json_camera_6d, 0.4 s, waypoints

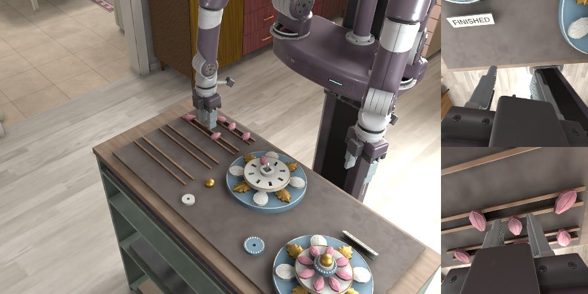R -44 -87 1496, 1 75 66, -64 -51 58, 38. L 358 62 1143, 0 75 66, -45 -59 67, 54. Base. Camera 1834, 0 -75 -66
{"right": {"position": [-0.044, -0.087, 1.496], "rotation": [-0.772, 0.430, -0.468, -0.635, -0.506, 0.583], "gripper": 0.038}, "left": {"position": [0.358, 0.062, 1.143], "rotation": [-0.892, 0.295, -0.342, -0.452, -0.588, 0.671], "gripper": 0.054}, "base": [0.000, 0.000, 0.000]}

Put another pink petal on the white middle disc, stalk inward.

{"right": {"position": [-0.043, -0.080, 1.501], "rotation": [-0.772, 0.429, -0.469, -0.635, -0.506, 0.583], "gripper": 0.038}, "left": {"position": [0.358, 0.062, 1.143], "rotation": [-0.892, 0.295, -0.342, -0.452, -0.588, 0.670], "gripper": 0.054}, "base": [0.000, 0.000, 0.000]}
